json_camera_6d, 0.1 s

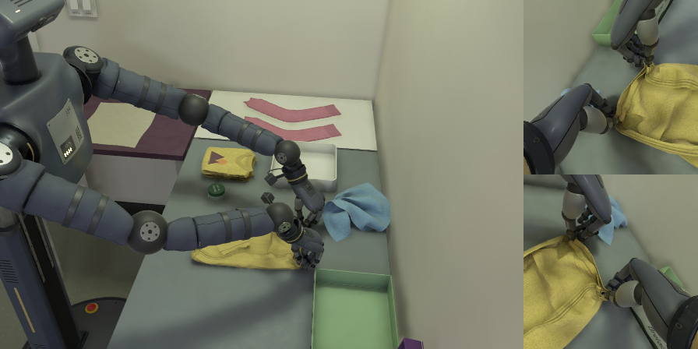R 107 229 1379, -11 78 61, 91 -16 38, 0, tips 13 40 125, 18 52 126, 4 48 126, -13 47 122, -27 48 109. L 123 145 1488, -12 78 61, -80 -44 41, 0, tips 15 -38 125, 20 -50 125, 5 -48 126, -13 -47 122, -28 -48 110. Base. Camera 1042, 1 -80 -60
{"right": {"position": [0.107, 0.229, 1.379], "rotation": [-0.396, -0.599, 0.696, 0.911, -0.163, 0.379], "gripper": 0.000, "thumb": [0.013, 0.040, 0.125], "index": [0.018, 0.052, 0.126], "middle": [0.004, 0.048, 0.126], "ring": [-0.013, 0.047, 0.122], "little": [-0.027, 0.048, 0.109]}, "left": {"position": [0.123, 0.145, 1.488], "rotation": [-0.591, 0.440, -0.676, -0.798, -0.440, 0.411], "gripper": 0.000, "thumb": [0.015, -0.038, 0.125], "index": [0.020, -0.050, 0.125], "middle": [0.005, -0.048, 0.126], "ring": [-0.013, -0.047, 0.122], "little": [-0.028, -0.048, 0.110]}, "base": [0.000, 0.000, 0.000]}

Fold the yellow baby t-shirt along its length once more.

{"right": {"position": [0.108, 0.229, 1.379], "rotation": [-0.397, -0.598, 0.696, 0.911, -0.164, 0.379], "gripper": 0.000, "thumb": [0.017, 0.063, 0.116], "index": [0.019, 0.037, 0.120], "middle": [0.005, 0.041, 0.123], "ring": [-0.013, 0.047, 0.122], "little": [-0.028, 0.049, 0.109]}, "left": {"position": [0.123, 0.145, 1.488], "rotation": [-0.591, 0.440, -0.676, -0.798, -0.440, 0.411], "gripper": 0.000, "thumb": [0.017, -0.060, 0.116], "index": [0.020, -0.037, 0.120], "middle": [0.005, -0.042, 0.122], "ring": [-0.013, -0.047, 0.122], "little": [-0.028, -0.049, 0.110]}, "base": [0.000, 0.000, 0.000]}
